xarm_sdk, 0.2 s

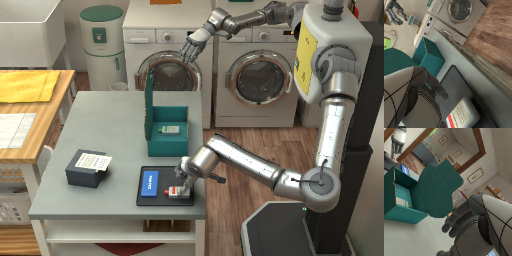R 537 -313 208, 42 10 -90, 59 72 36, 32, tips 15 27 134, 25 75 135, 7 75 135, -11 75 131. L 571 314 50, 40 -2 -92, 3 100 -1, 45, tips 12 -9 134, 16 -92 136, 7 -47 80, -11 -44 71. Base. Camera 565 1401 1084, -2 -81 -59, -100 2 0
right.set_servo_cartesian([536.8, -313.0, 207.5, 158.5, 14.1, 135.1])
right.set_gripper_position(262)
right.move_thumb(14.7, 26.7, 133.8)
right.move_index(24.7, 74.7, 135.3)
right.move_middle(6.5, 74.8, 135.1)
right.move_ring(-11.2, 75.0, 131.3)
left.set_servo_cartesian([570.8, 314.0, 50.2, -179.7, 23.4, 178.1])
left.set_gripper_position(367)
left.move_thumb(11.7, -8.9, 134.2)
left.move_index(16.1, -92.4, 135.8)
left.move_middle(6.7, -47.3, 80.0)
left.move_ring(-10.7, -43.9, 70.8)
base.move(0.0, 0.0, 0.0)

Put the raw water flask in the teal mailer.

right.set_servo_cartesian([535.9, -313.0, 208.0, 158.4, 14.1, 135.1])
right.set_gripper_position(264)
right.move_thumb(14.8, 26.4, 133.8)
right.move_index(24.7, 74.9, 135.4)
right.move_middle(6.3, 75.3, 135.2)
right.move_ring(-11.2, 75.7, 131.3)
left.set_servo_cartesian([575.0, 314.0, 32.8, -179.9, 23.7, 178.2])
left.set_gripper_position(365)
left.move_thumb(11.5, -8.9, 134.2)
left.move_index(16.1, -92.6, 135.8)
left.move_ring(-10.6, -43.7, 70.2)
base.move(0.0, -0.1, 0.0)
